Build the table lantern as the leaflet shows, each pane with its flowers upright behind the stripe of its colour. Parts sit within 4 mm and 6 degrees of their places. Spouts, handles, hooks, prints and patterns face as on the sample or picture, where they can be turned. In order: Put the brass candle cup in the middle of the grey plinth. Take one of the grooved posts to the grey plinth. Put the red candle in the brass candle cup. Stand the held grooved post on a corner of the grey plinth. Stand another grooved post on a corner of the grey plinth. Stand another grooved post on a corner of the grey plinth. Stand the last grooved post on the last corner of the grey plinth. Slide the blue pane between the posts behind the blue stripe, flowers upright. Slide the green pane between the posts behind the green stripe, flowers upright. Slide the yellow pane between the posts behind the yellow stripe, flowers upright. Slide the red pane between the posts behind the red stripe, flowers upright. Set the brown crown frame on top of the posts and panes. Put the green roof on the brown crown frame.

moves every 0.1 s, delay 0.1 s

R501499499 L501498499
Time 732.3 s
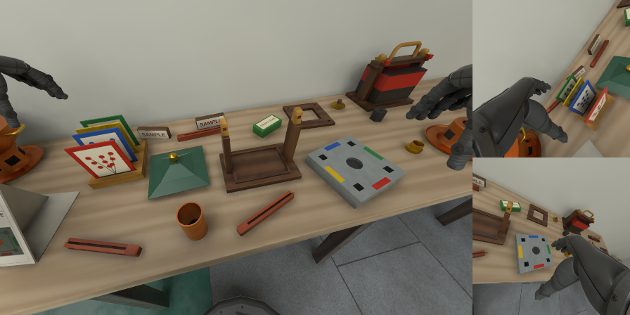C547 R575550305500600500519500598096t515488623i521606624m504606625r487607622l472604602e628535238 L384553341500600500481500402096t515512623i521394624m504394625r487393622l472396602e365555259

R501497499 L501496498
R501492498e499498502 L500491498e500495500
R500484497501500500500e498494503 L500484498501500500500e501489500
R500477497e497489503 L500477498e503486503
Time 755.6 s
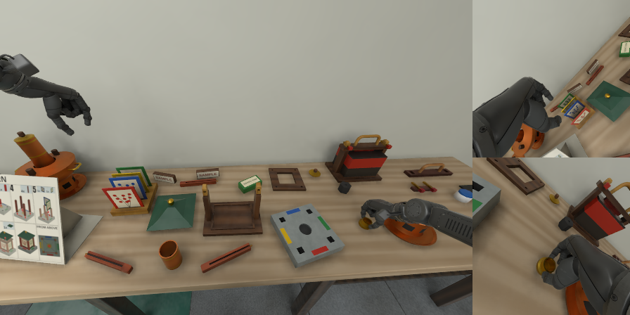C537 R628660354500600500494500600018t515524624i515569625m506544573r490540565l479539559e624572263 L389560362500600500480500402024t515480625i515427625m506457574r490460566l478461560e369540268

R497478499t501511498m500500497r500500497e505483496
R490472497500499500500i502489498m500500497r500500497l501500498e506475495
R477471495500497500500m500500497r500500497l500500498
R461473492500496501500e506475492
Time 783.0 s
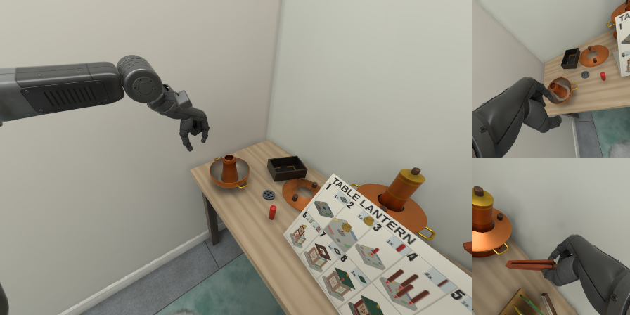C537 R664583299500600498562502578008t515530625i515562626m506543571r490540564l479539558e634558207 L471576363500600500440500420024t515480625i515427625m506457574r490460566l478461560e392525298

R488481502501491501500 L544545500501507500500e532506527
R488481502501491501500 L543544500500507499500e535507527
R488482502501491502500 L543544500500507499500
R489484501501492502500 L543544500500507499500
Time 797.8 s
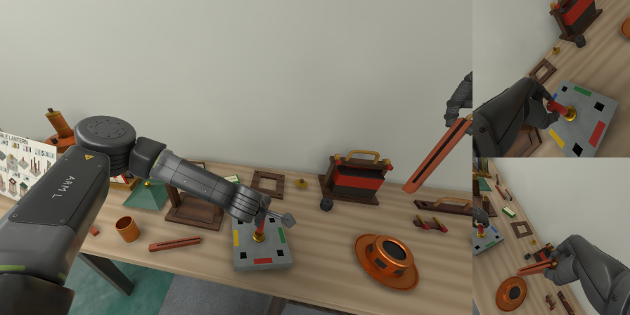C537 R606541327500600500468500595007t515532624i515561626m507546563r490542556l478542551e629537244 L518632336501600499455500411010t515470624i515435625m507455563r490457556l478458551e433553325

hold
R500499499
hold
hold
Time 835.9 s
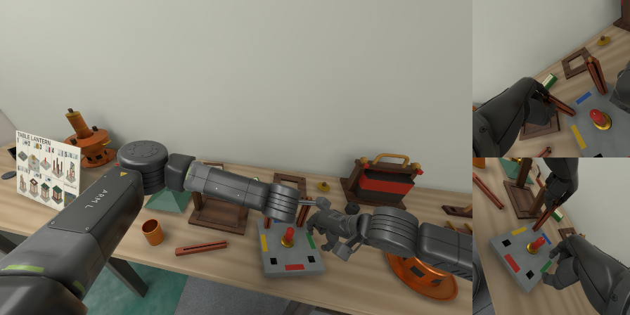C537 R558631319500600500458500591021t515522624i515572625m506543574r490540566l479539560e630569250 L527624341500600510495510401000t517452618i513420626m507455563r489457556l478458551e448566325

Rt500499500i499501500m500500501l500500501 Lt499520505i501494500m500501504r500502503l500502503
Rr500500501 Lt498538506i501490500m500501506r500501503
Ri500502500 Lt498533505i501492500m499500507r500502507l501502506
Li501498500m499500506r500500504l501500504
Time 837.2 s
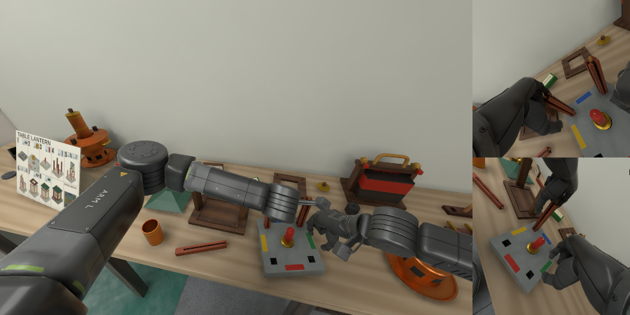C537 R558631319500600500458500591020t515523624i515571625m506543574r490540566l479539560e630569249 L527624341500600510495510401038t514489624i515417626m506457574r490459566l479460559e448566325

L499486505e498488501
R494499499 L499477505
R487500500 L498469503
R474498502 L492459501500499500500
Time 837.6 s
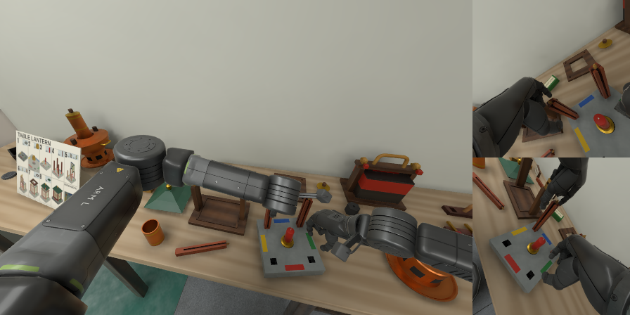C537 R557631319500600500458500591020t515523624i515571625m506543574r490540566l479539560e630569250 L527619343500600510495509401038t514489624i515417626m506457574r490460566l478461560e448563325

R459498504 L481452503499498500500
R449499505 L469450506498496500500e472473499
R447499505e472511544 L460450509497495500500e465472497
R451500505e470508541 L456453509497494500500e462474495
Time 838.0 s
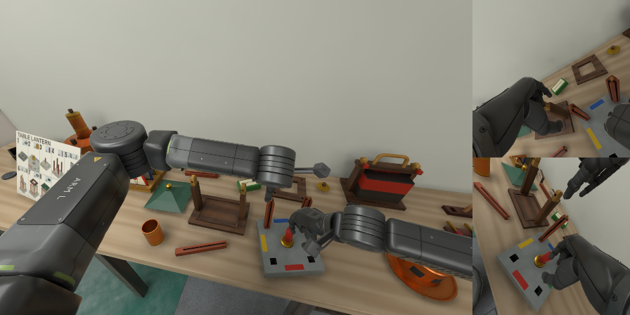C537 R542631321500600500458500591020t515523624i515571625m506543574r490540566l479539560e624573261 L519601345500600508499508400038t515489624i515417626m506457574r490460566l478461560e441554325

R453500504 L454455509497494499500e461479492
R450506504500501500500 L451461509497493500500e458484490
R446513505 L446469510496493500500e455489487
R443522506 L447481510496493500500e457495486
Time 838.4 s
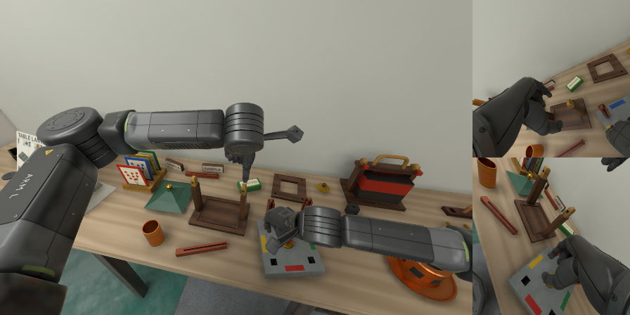C537 R524633323500600500458500591020t515523624i515571625m506543574r490540566l479539560e612577276 L502586349500600504507504400038t515489624i515417626m506457574r490460566l478461560e426547323

R443526506 L451489510497494500500e461500486
R446528505 L464497507498495500500e472502489
R451528504 L478499504498497500500
R463521503 L491499501499498500500
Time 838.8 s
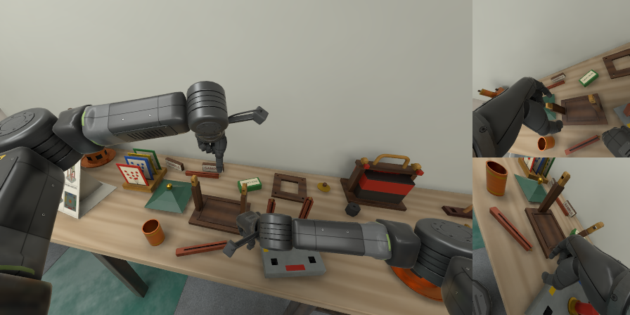C537 R506642325500600499459501591020t515523624i515571625m506543574r490540566l479539560e594586288 L486582352500600500514500401038t515489624i515417626m506457574r490460566l478461560e412545317

R478513501
R491505500
hold
hold
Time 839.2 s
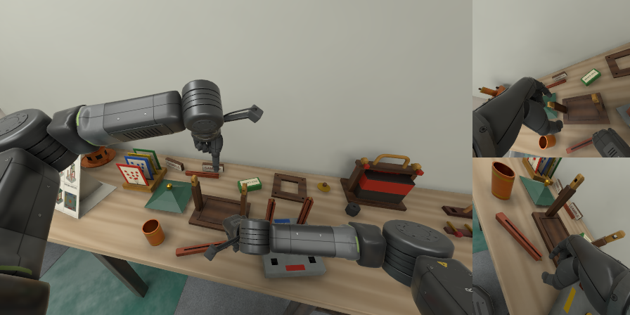C537 R495648326500600500459501591020t515523624i515571625m506543574r490540566l479539560e584591291 L484582352500600499516499401038t515489624i515417626m506457574r490460566l478461560e410545316

L500499499
hold
hold
hold
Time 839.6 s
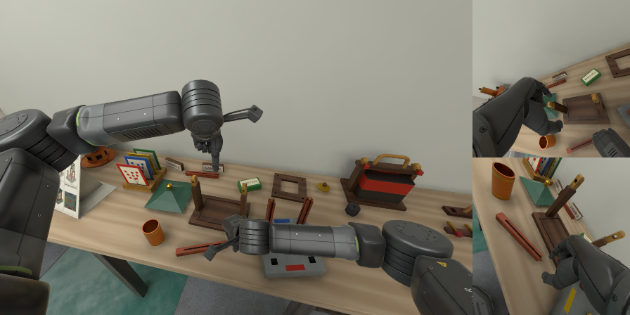C537 R495648326500600500459500591020t515523624i515571625m506543574r490540566l479539560e583591291 L484582352500600499516499401038t515489624i515417626m506457574r490460566l478461560e410545316

R502499499 L502499498
R503499499 L503499498
hold
hold
hold
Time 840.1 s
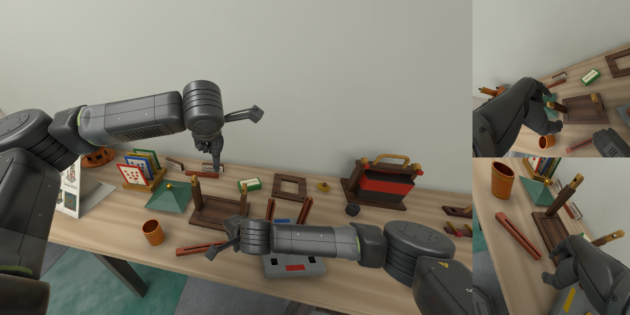C537 R495648326500600500459500591020t515523624i515571625m506543574r490540566l479539560e584591290 L484582352500600499516499401038t515489624i515417626m506457574r490460566l478461560e410545316

hold
B499507493
B498519480
B497533464
B497545452
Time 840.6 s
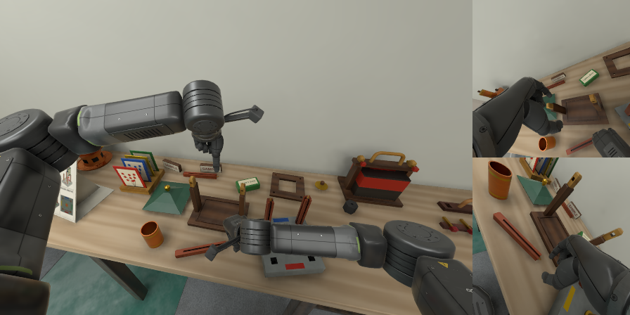C537 R494648326499600500459500591020t515523624i515571625m506543574r490540566l479539560e582591292 L483582352500600499516499401038t515489624i515417626m506457574r490460566l478461560e408545315

B497552446
B497554443
B496549448
R504499499 B497541456
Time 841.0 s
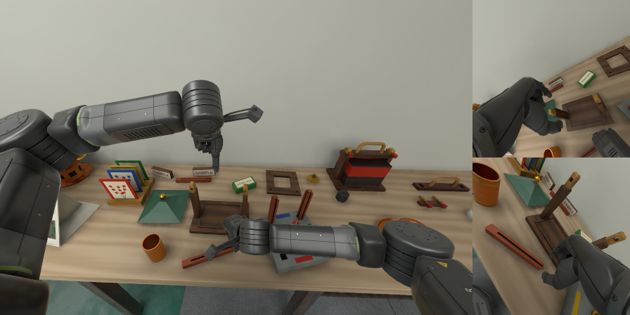C537 R496648326500600500459500591020t515523624i515571625m506543574r490540566l479539560e586591292 L484582352501600499516499401038t515489624i515417626m506457574r490460566l478461560e412546315

B498529468
B499514484
hold
hold
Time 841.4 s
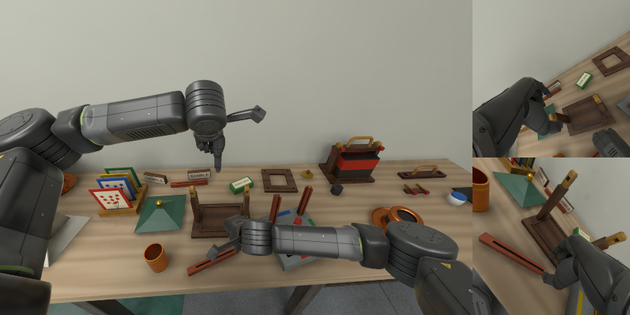C538 R497648326500600500459500591020t515523624i515571625m506543574r490540566l479539560e587591290 L485582352500600499516499401038t515489624i515417626m506457574r490460566l478461560e413545317

hold
hold
hold
hold
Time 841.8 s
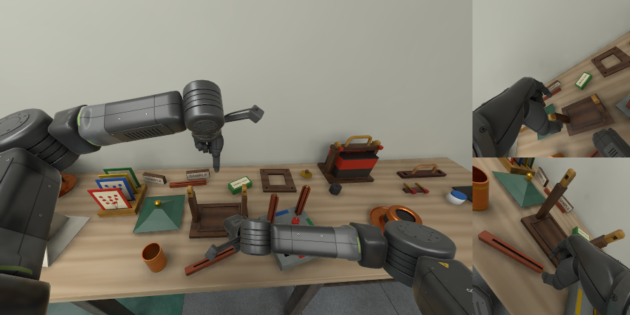C537 R495648326500600500459500591020t515523624i515571625m506543574r490540566l479539560e583591291 L484582352500600499516499401038t515489624i515417626m506457574r490460566l478461560e410545317

hold
hold
hold
hold
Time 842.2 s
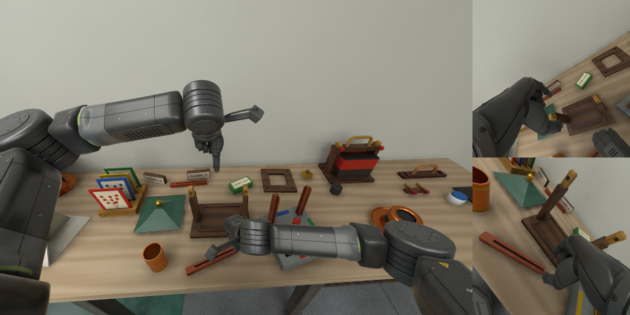C537 R495648326500600500459500591020t515523624i515571625m506543574r490540566l479539560e584591290 L484582352500600499516499401038t515489624i515417626m506457574r490460566l478461560e411545316

R501510499
R501521500
R502527500
R502524501
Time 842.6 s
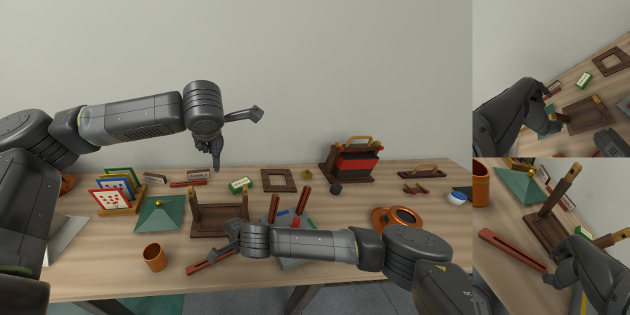C537 R495653326500600500459500591020t515523624i515571625m506543574r490540566l479539560e584593290 L484582352500600499516499401038t515489624i515417626m506457574r490460566l478461560e410545317

R502522499
R501521499
R500514499
R500506499
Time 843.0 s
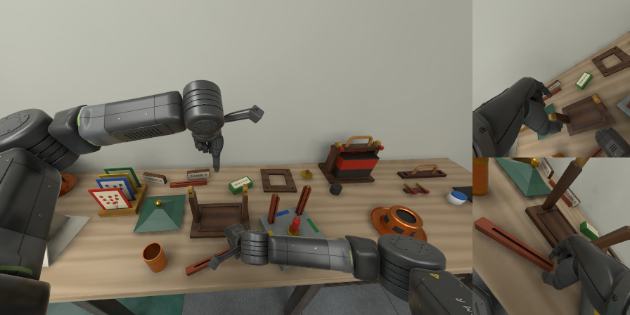C537 R496662327500600500459500591020t515523624i515571625m506543574r490540566l479539560e583598287 L484582352500600499516499401038t515489624i515417626m506457574r490460566l478461560e410545317

Re500498501
hold
hold
hold
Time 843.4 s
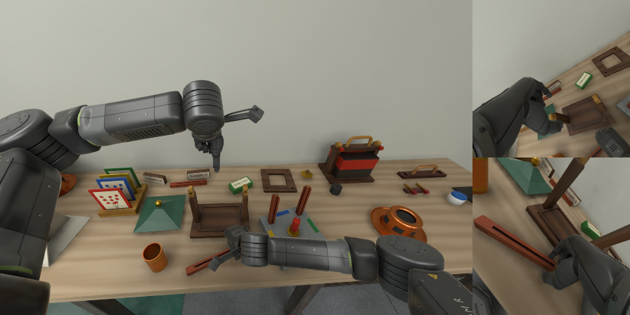C537 R496663327500600500459500591020t515523624i515571625m506543574r490540566l479539560e582599287 L484582352500600499516499401038t515489624i515417626m506457574r490460566l478461560e410545317

Rt500502500i499498500
Rt500504500i499496500
Rt500504500i500496500
Rt500504500i500495500
Rt500503500i500495500
Rt500503500i500495500
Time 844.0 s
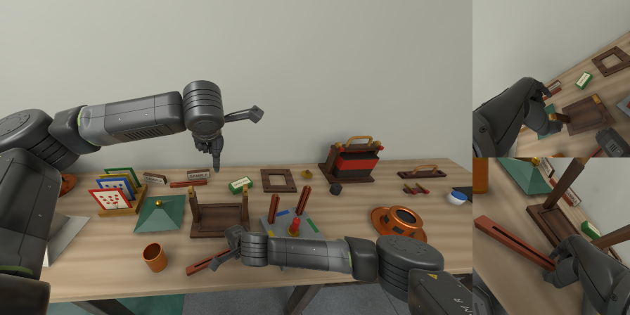C537 R496663327500600500459500591014t515526624i515568625m506543574r490540566l479539560e582599287 L484582352500600499516499401038t515489624i515417626m506457574r490460566l478461560e410546317

Rt500503500i501495500
Rt500503500i501495500
Rt500503500
Rt500501500i500498499m500500499r500500499l500500499
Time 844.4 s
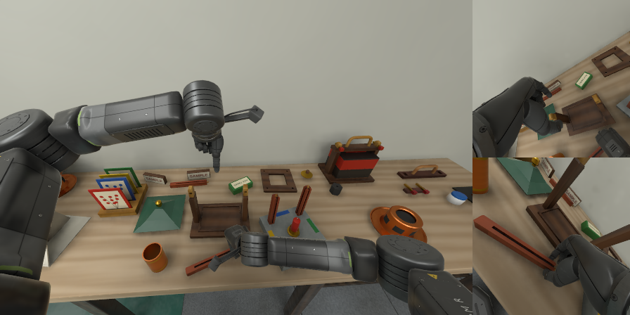C537 R496663327500600500459500591008t515529624i516562626m506543574r490540566l479539560e582599287 L484582352500600499516499401038t515489624i515417626m506457574r490460566l478461560e410546317

Rm500500498l500500498
R501495499r500500498
R501488499m500500498
R501477499
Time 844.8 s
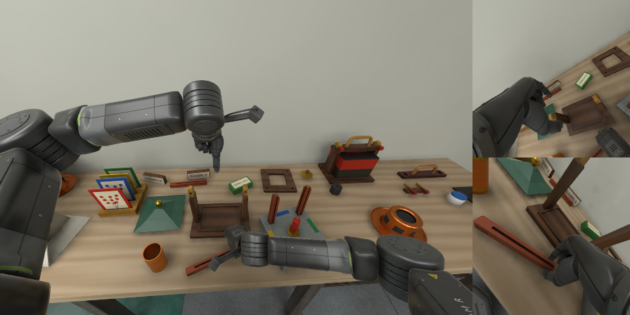C537 R496662326500600500459500591009t515529625i516562625m506544573r490540565l478539558e583598287 L484582352500600499516499401038t515489624i515417626m506457574r490460566l478461560e410546317

R500469499l501500499
R498462498e503481509
R496461497500500501500e502481509
R492461495499500503500r500501499e500482509
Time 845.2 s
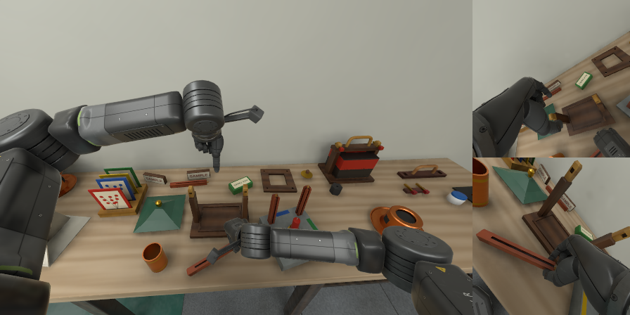C537 R496653326500600500459500591009t515529625i516561625m506544572r490540564l479539558e584594289 L484582352500600499516499401038t515489624i515417626m506457574r490460566l478461560e410546317

R489463494498500504500e500486507
R487463493498500505500e497486507
R486464493498500505500e496487507
R486464492498500505500e495487507
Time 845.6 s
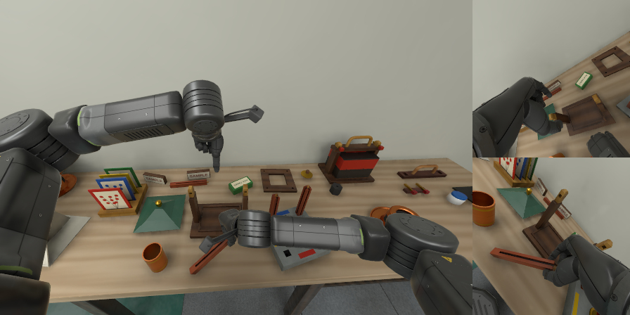C537 R491637324494600498459499591009t515529625i516561625m506544572r490541563l479539557e583588292 L484582352500600499516499401038t515489624i515417626m506457574r490460566l478461560e410546316

R486464492497500505500e495488507
R486464492498500505500e493487507
R487466493498500505500
R490472494498500504500
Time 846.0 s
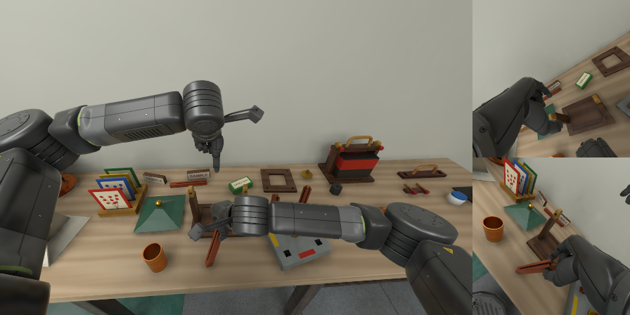C537 R485623321488599495459500591009t515529625i516561625m506544572r490541563l479539557e581583295 L484582352500600499516499401038t515489624i515417626m506457574r490460566l478461560e410546316

R493478495498500503500
R496487496
hold
hold
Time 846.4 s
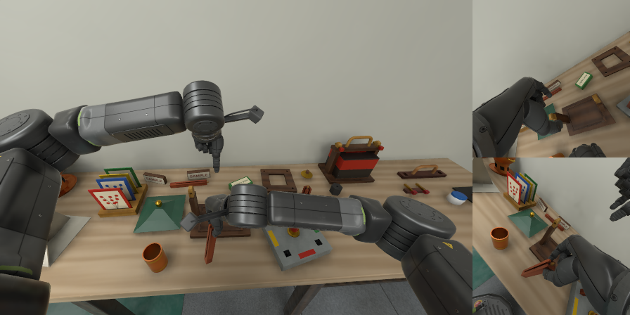C537 R482616320484599493459500591009t515529625i516561625m506544572r490541563l479539557e579580297 L484582352500600499516499401038t515489624i515417626m506457574r490460566l478461560e410546317

hold
R502488499t501506498i500495499
R504477499t501511497i501491498m500500497r500500498l500501498
R514468501t502514496i502487496r500500497
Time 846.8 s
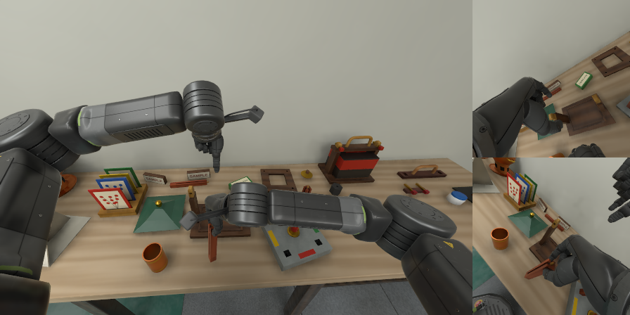C537 R482614320484599493459500591008t515530624i515561625m506544572r490541563l479539557e579579297 L484582352500600499516499401038t515489624i515417626m506457574r490460566l478461560e410546316

R526470502501501499500t501513496m500500497l500500498
R543479504501502499500t501514496i502486495m500500497r500500497l500501498e535484489
R553490505501503498500m500500497l500501498
R561497507501503498500m500500497r500501497l500501498
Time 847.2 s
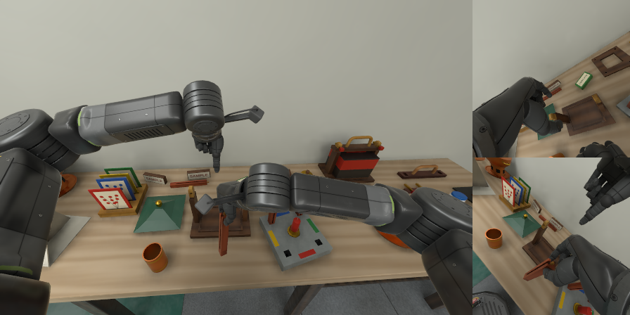C537 R493605321486599494460499592006t515531624i516560625m506544567r490541560l479540554e586573295 L484582352500600499516499401038t515489624i515417626m506457574r490460566l478461560e411545316

R561499506501503498500m500500497l500501498
R562500506501503498500
R560500506501503498500i502487496m500501498r499501498l500501498
R561501506501503498500e542495461
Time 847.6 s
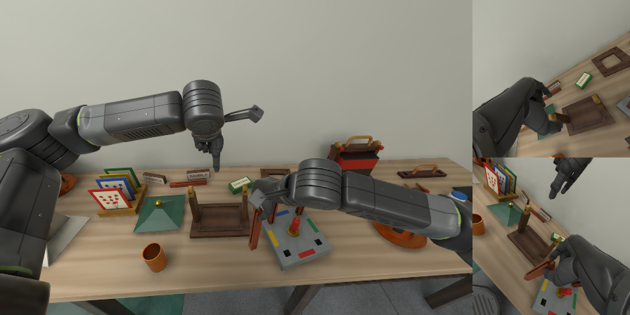C537 R516604324488599496464499593006t515531624i516560625m506544564r490542557l478542552e604572285 L484582352500600499516499401038t515489624i515417626m506457574r490460566l478461560e410545316

R561502506501504498500e539494459
R561504507501504498500
R561506507501503498500
R560509507501503498500
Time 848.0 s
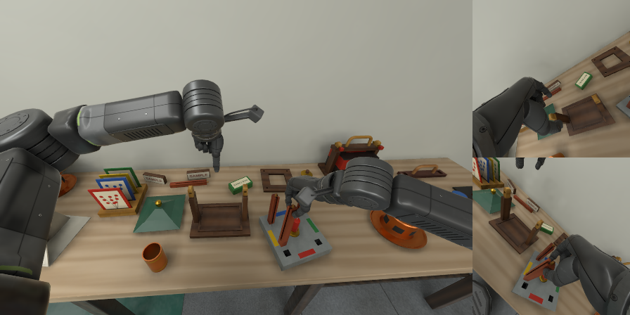C537 R540606328490599498469498595007t515531624i516560625m506545563r490542556l478542551e620571269 L484582352500600499516499401038t515489624i515417626m506457574r490460566l478461560e410545317

R560509507501503497500
R557508506501503497500
R551507505501503498500
R537505503
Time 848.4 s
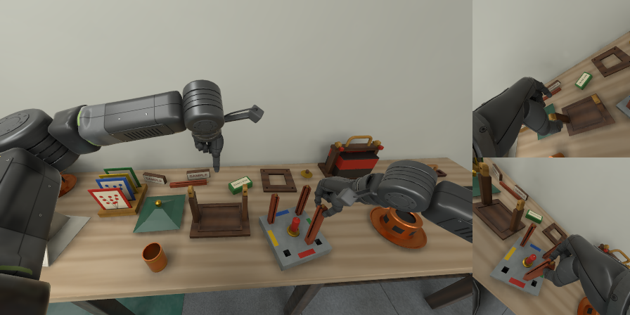C537 R562609330493600500472498596007t515531624i516560625m506545563r490542556l478542551e628570254 L484582352500600499516499401038t515489624i515417626m506457574r490460566l478461560e410545317

R521503502500502499500
R508500501
R503499500
hold
